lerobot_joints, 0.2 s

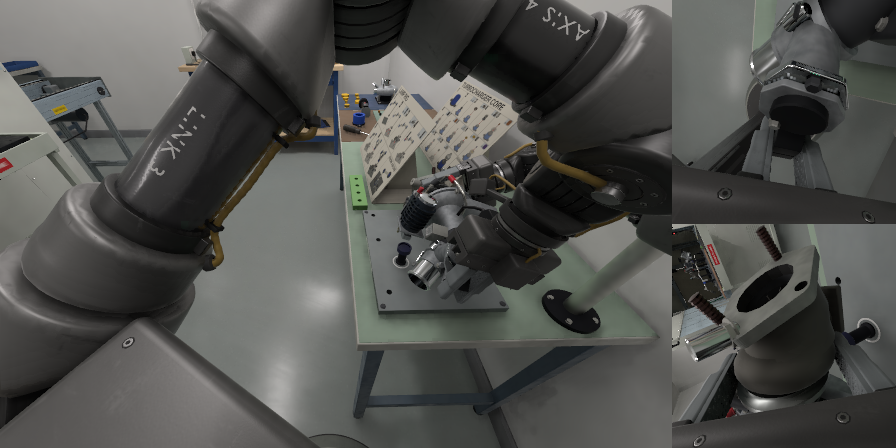R joints 97 3 -111 43 -17 77 -18, 629 70 175, -42 80 -42, 14 -40 -90, 82. L joints 135 -14 -112 95 -68 53 37, 395 -13 184, -16 26 -95, 41 -86 -31, 18. Torso joints 624. Base. Camera 130 41 506, 65 36 -67, 49 -87 0
{"right_j1.pos": 97.0, "right_j2.pos": 2.7, "right_j3.pos": -111.3, "right_j4.pos": 42.6, "right_j5.pos": -16.7, "right_j6.pos": 77.2, "right_j7.pos": -17.7, "right_grip.pos": 75, "left_j1.pos": 134.6, "left_j2.pos": -13.7, "left_j3.pos": -112.5, "left_j4.pos": 94.9, "left_j5.pos": -68.3, "left_j6.pos": 53.4, "left_j7.pos": 36.8, "left_grip.pos": 16, "t1.pos": 623.6, "forward.pos": 0.0, "left.pos": 0.0, "turn_left.pos": 0.0}

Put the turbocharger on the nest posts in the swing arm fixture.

{"right_j1.pos": 97.7, "right_j2.pos": 4.2, "right_j3.pos": -110.1, "right_j4.pos": 45.1, "right_j5.pos": -16.8, "right_j6.pos": 76.2, "right_j7.pos": -17.8, "right_grip.pos": 67, "left_j1.pos": 135.2, "left_j2.pos": -13.7, "left_j3.pos": -111.6, "left_j4.pos": 95.4, "left_j5.pos": -68.7, "left_j6.pos": 53.6, "left_j7.pos": 38.0, "left_grip.pos": 0, "t1.pos": 625.8, "forward.pos": 10.7, "left.pos": 0.1, "turn_left.pos": 0.8}
